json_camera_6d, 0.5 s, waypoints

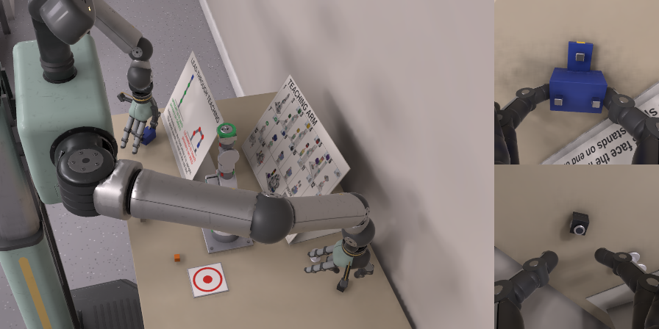R 260 279 1659, 2 55 84, -97 -19 15, 37, tips 0 -28 145, 23 100 132, 0 26 147, -23 99 132. L -327 -103 2071, -3 70 71, 54 -59 60, 45, tips 0 32 144, 23 -89 140, 0 -30 146, -23 -87 141. Base. Camera 1432, 3 -71 -71
{"right": {"position": [0.260, 0.279, 1.659], "rotation": [-0.238, 0.816, -0.527, -0.971, -0.189, 0.146], "gripper": 0.037, "thumb": [0.000, -0.028, 0.145], "index": [0.023, 0.100, 0.132], "middle": [0.000, 0.026, 0.147], "ring": [-0.023, 0.099, 0.132]}, "left": {"position": [-0.327, -0.103, 2.071], "rotation": [-0.841, -0.401, 0.364, 0.541, -0.588, 0.602], "gripper": 0.045, "thumb": [0.000, 0.032, 0.144], "index": [0.023, -0.089, 0.140], "middle": [0.000, -0.030, 0.146], "ring": [-0.023, -0.087, 0.141]}, "base": [0.000, 0.000, 0.000]}

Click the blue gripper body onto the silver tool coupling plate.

{"right": {"position": [0.260, 0.279, 1.659], "rotation": [-0.238, 0.816, -0.527, -0.971, -0.189, 0.146], "gripper": 0.037, "thumb": [0.000, -0.028, 0.145], "index": [0.023, 0.104, 0.128], "middle": [0.000, 0.026, 0.147], "ring": [-0.023, 0.104, 0.128]}, "left": {"position": [-0.280, -0.139, 2.009], "rotation": [-0.886, -0.347, 0.308, 0.463, -0.623, 0.631], "gripper": 0.030, "thumb": [0.000, -0.005, 0.128], "index": [0.023, -0.083, 0.143], "middle": [0.000, 0.023, 0.116], "ring": [-0.023, -0.085, 0.142]}, "base": [0.000, 0.000, 0.000]}
